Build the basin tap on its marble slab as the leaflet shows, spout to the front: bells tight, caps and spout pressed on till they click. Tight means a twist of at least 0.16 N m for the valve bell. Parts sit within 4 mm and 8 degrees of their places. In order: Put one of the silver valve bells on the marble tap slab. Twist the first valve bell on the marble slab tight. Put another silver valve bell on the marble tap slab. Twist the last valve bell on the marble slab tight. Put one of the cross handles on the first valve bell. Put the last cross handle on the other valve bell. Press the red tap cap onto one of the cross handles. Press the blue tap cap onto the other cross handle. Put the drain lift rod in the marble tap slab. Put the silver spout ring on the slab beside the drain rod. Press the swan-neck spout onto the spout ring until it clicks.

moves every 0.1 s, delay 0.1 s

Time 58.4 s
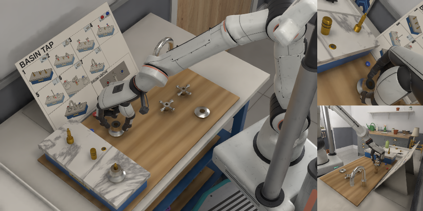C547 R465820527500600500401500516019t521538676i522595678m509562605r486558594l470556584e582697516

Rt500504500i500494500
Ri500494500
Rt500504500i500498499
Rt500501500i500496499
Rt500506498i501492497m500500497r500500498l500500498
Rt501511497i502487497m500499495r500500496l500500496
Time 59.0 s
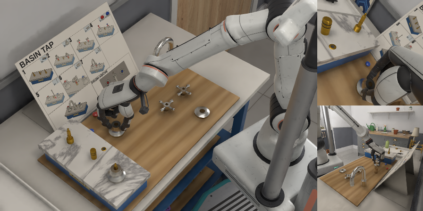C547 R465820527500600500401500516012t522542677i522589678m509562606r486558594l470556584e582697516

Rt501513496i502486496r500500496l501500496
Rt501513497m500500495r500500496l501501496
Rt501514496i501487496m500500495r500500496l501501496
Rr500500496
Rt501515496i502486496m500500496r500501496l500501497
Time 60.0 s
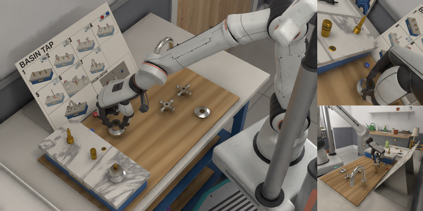C547 R465816527500600500401500514010t521543676i522587678m509562592r486559581l469558573e585696516

R488468490500489500500
R483463487499486500500m500502498r500502499
R480462484499484500500
R477460482499481500500
R475461479499479500500
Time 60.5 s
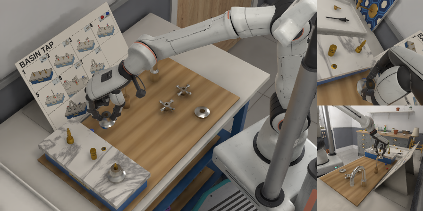C547 R456798520500600501401500490011t521543676i522587678m509564589r486561579l469559572e583697516

R472462477498477500500
R472466477498476500500
R472469478498477501500
R473474479498478501500
R476483481498480500500
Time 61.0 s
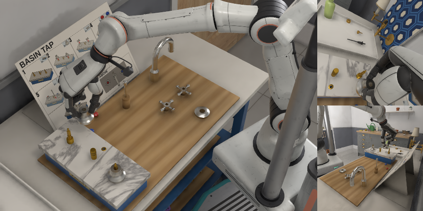C547 R441780508500600501414500449011t521543676i522587678m509564588r486561579l469559572e567702517

R480493484499483500500
R484501487499487500500
R490507491499491500500
R495510495499495501500
R498507498499498501500
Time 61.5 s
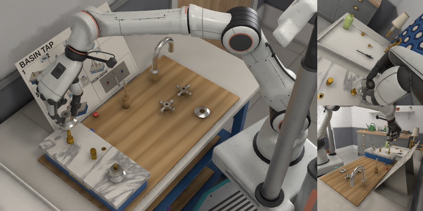C547 R432779501501600501430501429011t521543676i522587678m509564588r486561579l469559572e554709518

hold
hold
hold
hold
R502504500
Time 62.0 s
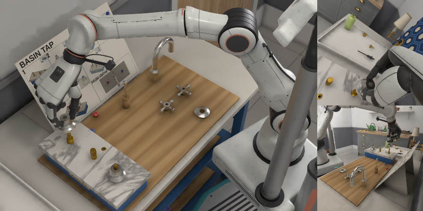C547 R431781500500600500430500428011t521543676i522587678m509564588r486561579l469559572e554709518

R503510500
R503516500
R502520500
R502522500
R502523500
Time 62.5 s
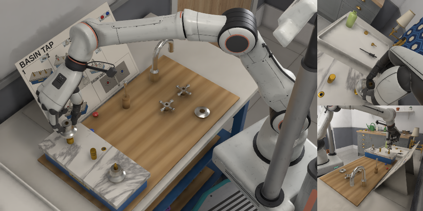C547 R432790500500600500430500428011t521543676i522587678m509564588r486561579l469559572e553710518

R501520500
R501517500
R501512500
R502508500
R502503500
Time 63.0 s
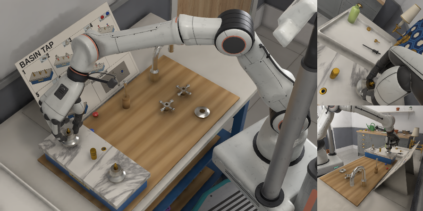C547 R432799501500600500430500428011t521543676i522587678m509564588r486561579l469559572e551711518

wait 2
Rt501508498i501492498m500500502r500499501l500500501
Rt500496500i500504500m500499503r500499503l500499502
Rt498495500i502505500m500499504r500499504l501499503
Rt492498500i508502500m500500504l501499503
Rt485503500i514497500m500500503r500500503l501500503
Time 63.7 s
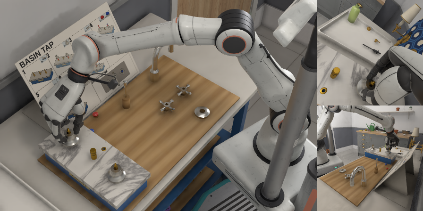C547 R432799500500600500430500428016t520539676i524591678m509563592r486559583l469558575e552711518

Rt483508500i516492500m500500502
Rt489510500i511491500m500500502r500500502
Rt499511500i502490499m500500502l500499501
Rt508514499i494487497r500499501
Rt512516498i491485495m500500501l501500501
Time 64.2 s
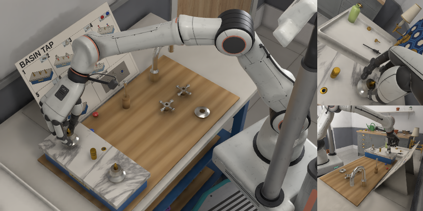C547 R432799501500600500430500428001t503548677i540579678m509563596r486559586l469558578e552711518

Rt514511499i494491497m500500501r500500501l501500501
hold
Rt515511498i495491496m500500501r500500501
Rt515512496i494491495
Rt516512496i493490495l500500501
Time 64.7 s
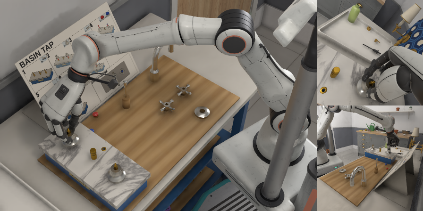C547 R432799501500600500430500428003t507547677i536580678m509563597r486559587l470557579e552711518

R501499499t516514495i493489495
Rt515515495i493488495
Rt513517495i494487495
Rt511518495
Rt503500499i497502500m500500501
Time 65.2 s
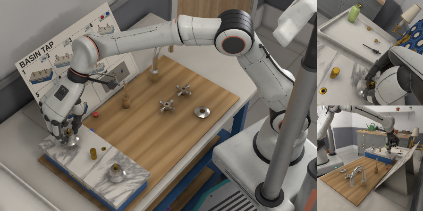C547 R432799500500600500430500428011t519542677i524586678m509563597r486559588l469557580e551711518

Rt501497499i499505500
Rt500496499i501505500
Rt495498500i506503500r500500501
Rt487502500i512498500
Rt483507500i516493500
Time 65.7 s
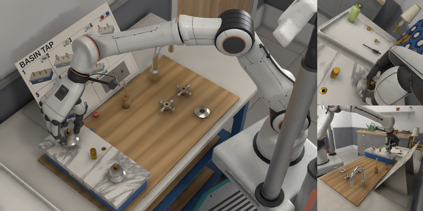C547 R432799500500600500430500428017t518538676i526591678m509563598r486559588l469557580e551711518

Rt485510500i513491500
Rt495510500i505491499
Rt505512499i497488497
Rt512515498i492485496
Rt514511499i493490497
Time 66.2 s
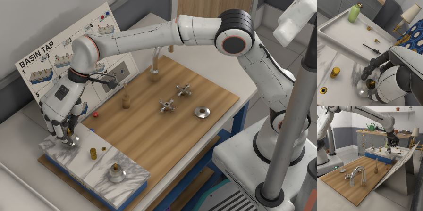C547 R432799501500600500430500428000t503549676i539577677m509563598r486559588l469557580e551711518

Rt514510499
Rt514511498i495492496
Rt514512497i494492496
Rt515513496i494491495
Rt515514496i493490495
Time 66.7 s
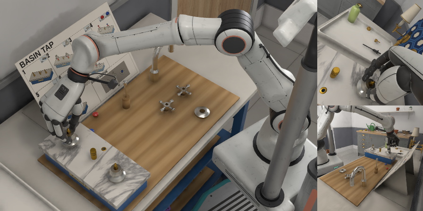C547 R432799501500600500430500428006t508545677i534581678m509563598r486559588l469557580e551711518

Rt515515495i493489495
Rt514516495i494488495
Rt512517495i496486496
Rt505501499i497502500
Rt502498499i498504500
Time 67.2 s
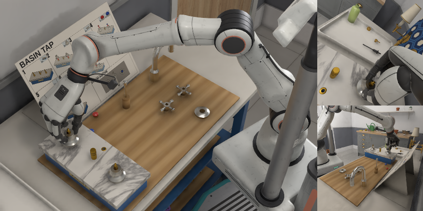C547 R432799500500600500430500428011t520542677i523586678m509563598r486559588l469557580e551711518

Rt501496500i500505500
Rt497497500i503503500
Rt490500500i509500500
R501499500t484505500i515495500
Rt484509500i516492500
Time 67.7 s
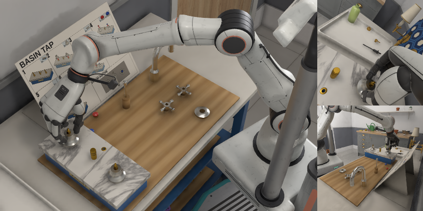C547 R432799500500600500430500428016t514539676i529590678m509563598r486559588l469557580e551711518

Rt491510500i509491500
Rt501512499i500490498
Rt509514498i493486496
Rt513516497i492486495
Rt514510499i495491497
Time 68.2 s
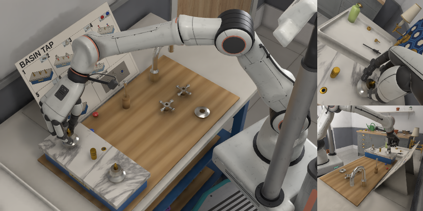C547 R432799501500600500430500428000t504549676i538577677m509563598r486559588l469557580e551711518

Ri495492497
Rt515511498i494492496
Rt515512497i493491496
Rt515513496i492491495
Rt515514495i493489495
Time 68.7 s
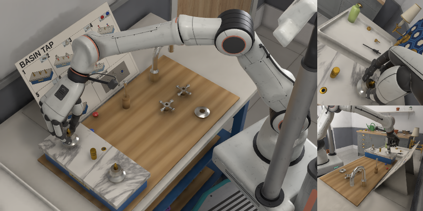C547 R432799501500600500430500428006t510545677i533582678m509563598r486559588l469557580e551711518

Rt515516495i494488495
Ri496487495
Rt510518495i497487496
Rt502499499i497504500
Rt500496499i499506500
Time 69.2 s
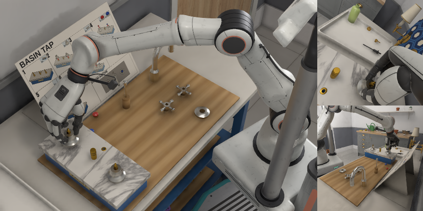C547 R432799500500600500430500428010t523543677i523586678m509563598r486559588l469557580e551711518

Rt497496499i501506500
Rt491498500i506503500
Rt486503500i513497500
Rt483508500i516492500
Rt487510500i512491500
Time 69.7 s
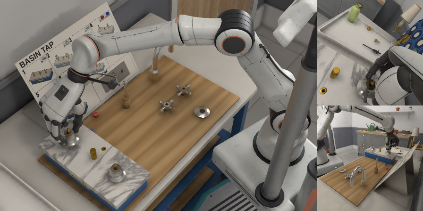C547 R432799500500600500430500428014t510540676i533589678m509563598r486559588l469557580e551711518

Rt496510500i503490499
Rt507513499i496488497
Rt512515498i492485496
Rt514511499i494491497
Rt514510499
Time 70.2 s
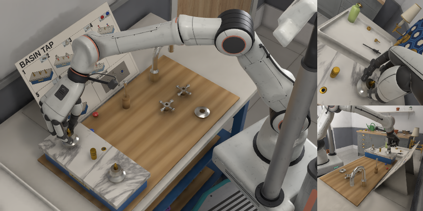C547 R432799501500600500430500428000t503550676i538577678m509563598r486559588l469557580e551711518

Rt515510498i495492496
Rt515511497i494491495
Rt515512496i492491495
Rt516513496i493490495
Rt515515495i493489495
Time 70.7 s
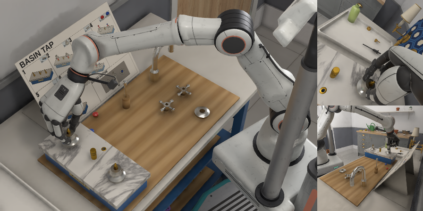C547 R432799501500600500430500428007t510544677i531583678m509563598r486559588l469557580e551711518

Rt515516495i495487495
Ri496486496
Rt505500499i497502500
Rt502497499i499504500
Rt500496500i500505500
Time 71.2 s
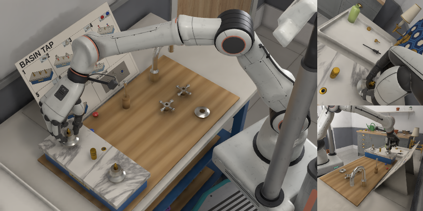C547 R432799500500600500430500428013t522541676i522588678m509563598r486559588l469557580e551711518

Rt495498500i504503500
Rt488501500i510499500
Rt483506500i515494500
Rt485509500i515491500
Rt493510500i508491500
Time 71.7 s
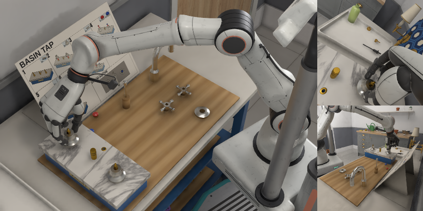C547 R432799500500600500430500428012t506542676i536587678m509563598r486559588l469557580e551711518

Rt503512499i499489498
Rt510515499i492486496
Rt512516498i492486495
Rt514511499i495492497
Rt514511498i495492496
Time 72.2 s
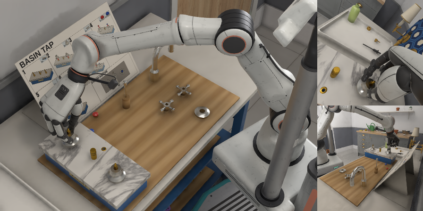C547 R432799501500600500430500429000t504549677i537577677m509563598r486559588l469557580e551711518

Rt515511497i494492496
Rt515512496i493491495
Rt516513496i493490495
Rt516515495i493489495
Rt515516495i494488495
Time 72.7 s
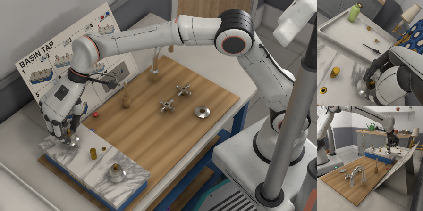C547 R432799501500600500430500428008t512543677i531583678m509563598r486559588l469557580e551711518

Ri495487495
R502499500t510518495
Rt503499499i498503500
Rt501496499i500506500
Rt498497499i502505500
